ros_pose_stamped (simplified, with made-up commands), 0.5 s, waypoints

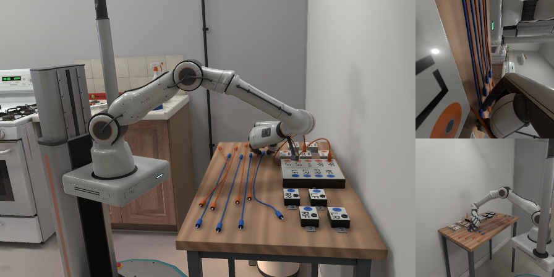R 500 413 876, -25 75 -62, -95 -30 3, 6, tips 20 47 176, 22 86 178, 9 62 105, -14 57 94, -31 55 85. Base. Camera 1008 -888 1347, -49 83 -28, 87 50 -6
pose: {position: {x: 0.4998, y: 0.4131, z: 0.8763}, orientation: {x: -0.722, y: 0.536, z: 0.360, w: 0.249}}
gripper: {position: 0.0058}
thumb: {thumb_x: 0.0199, thumb_y: 0.0471, thumb_z: 0.1763}
index: {index_x: 0.0220, index_y: 0.0860, index_z: 0.1781}
middle: {middle_x: 0.0090, middle_y: 0.0623, middle_z: 0.1051}
ring: {ring_x: -0.0138, ring_y: 0.0569, ring_z: 0.0941}
little: {little_x: -0.0306, little_y: 0.0552, little_z: 0.0846}
base: {forward: 0.0000, left: 0.0000, turn_left: 0.000}

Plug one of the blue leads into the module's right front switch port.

pose: {position: {x: 0.4969, y: 0.4123, z: 0.8742}, orientation: {x: -0.722, y: 0.536, z: 0.359, w: 0.248}}
gripper: {position: 0.0000}
thumb: {thumb_x: 0.0214, thumb_y: 0.0548, thumb_z: 0.1765}
index: {index_x: 0.0221, index_y: 0.0832, index_z: 0.1785}
middle: {middle_x: 0.0089, middle_y: 0.0623, middle_z: 0.1048}
ring: {ring_x: -0.0139, ring_y: 0.0570, ring_z: 0.0937}
little: {little_x: -0.0303, little_y: 0.0551, little_z: 0.0846}
base: {forward: -0.0002, left: 0.0002, turn_left: 0.000}
